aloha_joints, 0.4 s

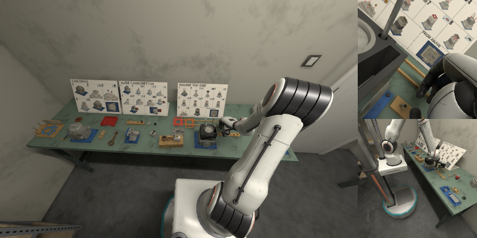R joints 28 30 123 99 28 -144, 585 -154 843, 5 2 -100, 99 15 5, 8, tips 25 45 155, 25 88 157, 9 62 106, -14 57 94, -30 55 84. Torso joints 571. Base. Head 3 49. Camera 19 159 1634, 65 3 -76, 5 -100 0
[0.482, 0.531, 2.145, 1.728, 0.485, -2.509, 0.06, 0.025, 0.045, 0.155, 0.025, 0.088, 0.157, 0.009, 0.062, 0.106, -0.014, 0.057, 0.094, -0.030, 0.055, 0.084, 0.571, 0.000, 0.000, 0.000, 0.053, 0.862]

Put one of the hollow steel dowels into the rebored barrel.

[0.481, 0.541, 2.150, 1.773, 0.489, -2.560, 0.06, 0.025, 0.046, 0.155, 0.025, 0.088, 0.157, 0.009, 0.062, 0.106, -0.014, 0.057, 0.093, -0.030, 0.055, 0.085, 0.571, 0.000, 0.000, 0.000, 0.053, 0.862]
